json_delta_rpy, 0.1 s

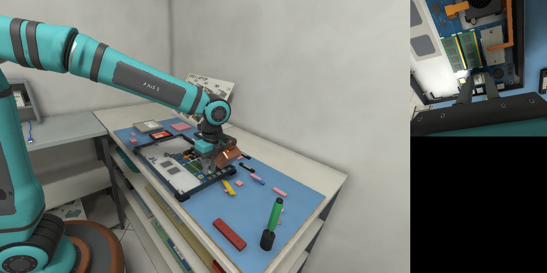R 625 -133 39, 0 0 -100, 98 19 0, 25. Camera 328 -593 431, 46 78 -43, 87 -49 5

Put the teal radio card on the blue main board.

{"arm": {"position": {"x": 0.0, "y": 0.9, "z": -0.5}, "rotation": {"roll": -0.5, "pitch": 0.0, "yaw": 0.0}, "grip": 0.32}}
